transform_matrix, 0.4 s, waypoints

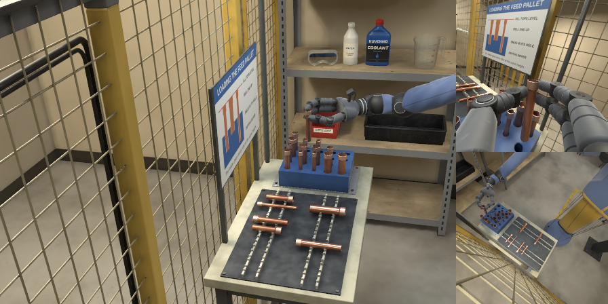R 902 -561 208, 66 75 1, 74 -65 20, 14, tips 0 -19 176, 15 20 177, -15 16 177. Base. Camera 140 1022 976, 52 -72 -46, -83 -55 -7
matrix: -0.160 0.735 0.659 0.902 0.123 -0.647 0.752 -0.561 0.980 0.201 0.013 0.208; gripper: 0.014; thumb: 0.000 -0.019 0.176; index: 0.015 0.020 0.177; middle: -0.015 0.016 0.177
base: 0.000 0.000 0.000

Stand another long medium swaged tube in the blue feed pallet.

matrix: -0.121 0.747 0.653 0.909 0.019 -0.656 0.754 -0.566 0.992 0.104 0.065 0.179; gripper: 0.000; thumb: 0.000 0.000 0.169; index: 0.015 0.005 0.172; middle: -0.015 -0.001 0.170
